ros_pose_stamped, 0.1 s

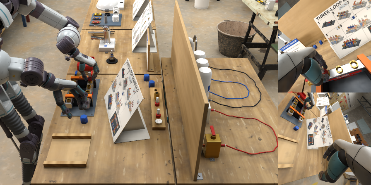R 489 -589 335, 37 -30 -88, 58 82 -4, 52, tips 21 22 153, 30 94 155, 6 94 155. L 462 46 105, 1 0 -100, -98 -19 -1, 20, tips 22 -39 153, 30 -79 155, 6 -79 155. Base. Camera 731 -1712 1185, 2 83 -56, 100 -2 1
right_pose: {position: {x: 0.4885, y: -0.5889, z: 0.3352}, orientation: {x: 0.289, y: 0.924, z: -0.092, w: 0.231}}
right_gripper: {position: 0.0518}
right_thumb: {thumb_x: 0.0211, thumb_y: 0.0219, thumb_z: 0.1533}
right_index: {index_x: 0.0297, index_y: 0.0942, index_z: 0.1548}
right_middle: {middle_x: 0.0059, middle_y: 0.0939, middle_z: 0.1545}
left_pose: {position: {x: 0.4622, y: 0.0460, z: 0.1047}, orientation: {x: -0.772, y: 0.636, z: -0.003, w: 0.001}}
left_gripper: {position: 0.0196}
left_thumb: {thumb_x: 0.0218, thumb_y: -0.0389, thumb_z: 0.1530}
left_index: {index_x: 0.0301, index_y: -0.0786, index_z: 0.1547}
left_middle: {middle_x: 0.0061, middle_y: -0.0792, middle_z: 0.1547}
base: {forward: 0.0000, left: 0.0000, turn_left: 0.000}

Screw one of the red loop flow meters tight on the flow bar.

right_pose: {position: {x: 0.4882, y: -0.5889, z: 0.3349}, orientation: {x: 0.289, y: 0.924, z: -0.092, w: 0.231}}
right_index: {index_x: 0.0296, index_y: 0.0943, index_z: 0.1542}
right_middle: {middle_x: 0.0059, middle_y: 0.0937, middle_z: 0.1543}
left_pose: {position: {x: 0.4614, y: 0.0465, z: 0.1047}, orientation: {x: -0.640, y: 0.769, z: -0.003, w: 0.005}}
left_gripper: {position: 0.0047}
left_thumb: {thumb_x: 0.0224, thumb_y: -0.0477, thumb_z: 0.1508}
left_index: {index_x: 0.0298, index_y: -0.0729, index_z: 0.1533}
left_middle: {middle_x: 0.0064, middle_y: -0.0750, middle_z: 0.1534}
base: {forward: 0.0000, left: 0.0001, turn_left: 0.000}
